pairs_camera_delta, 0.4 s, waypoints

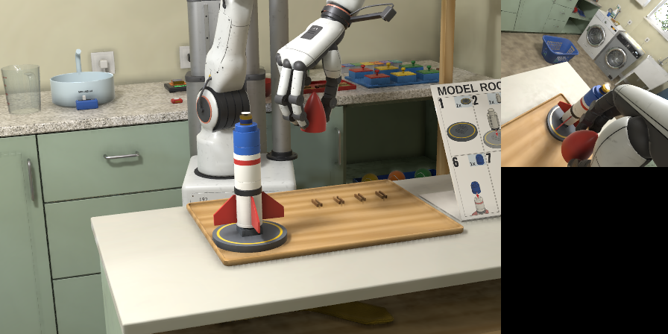R 125 -105 1677, 3 95 32, -82 20 -53, 40, tips 21 34 176, 33 96 178, 9 94 178, -15 61 79, -31 59 72. Base. Camera 602, -3 -96 -28

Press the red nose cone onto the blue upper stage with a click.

position x=-119 y=-50 z=-96 rotation rx=+3.2 ry=-0.8 rz=+2.2 grip=-14 thumb thumb_x=+3 thumb_y=+43 thumb_z=-15 index index_x=-3 index_y=-22 index_z=-7 middle middle_x=-1 middle_y=-20 middle_z=-8 ring ring_x=+0 ring_y=+0 ring_z=+0 little little_x=+1 little_y=+0 little_z=+0 | base forward=+0 left=+0 turn_left=+0.0
